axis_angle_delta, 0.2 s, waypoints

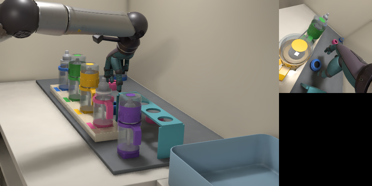R 639 -7 909, 0 2 -100, 4 100 2, 80, tips 15 -1 124, 24 94 126, 6 95 125, -10 40 66, -21 39 59. Base. Camera 102 -1340 1315, 41 87 -29, 91 -41 4

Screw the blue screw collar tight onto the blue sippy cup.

position: 0.0 0.0 -3.1; rotation: -0.22 0.00 0.98 6.1; gripper: 8.0; thumb: 0.0 0.0 0.0; index: 0.0 0.0 0.0; middle: 0.0 0.0 0.0; ring: 0.0 0.0 0.0; little: 0.0 0.0 0.0
base: 0.0 0.0 0.0
